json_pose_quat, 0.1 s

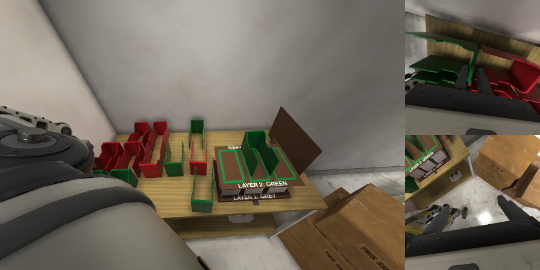R 266 -362 405, 37 14 -92, 36 -93 0, 110. L 67 633 133, 0 0 -100, 74 67 0, 21. Base. Head 38 43. Camera 105 51 637, 58 45 -68, 62 -79 0
{"right": {"position": [0.266, -0.362, 0.405], "rotation": [0.037, -0.964, -0.178, -0.196], "gripper": 0.110}, "left": {"position": [0.067, 0.633, 0.133], "rotation": [0.002, -0.406, -0.914, 0.001], "gripper": 0.021}, "base": [0.000, 0.000, 0.000], "head": [0.664, 0.751]}

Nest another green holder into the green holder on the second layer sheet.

{"left": {"position": [0.067, 0.634, 0.110], "rotation": [0.002, -0.410, -0.912, 0.000]}}
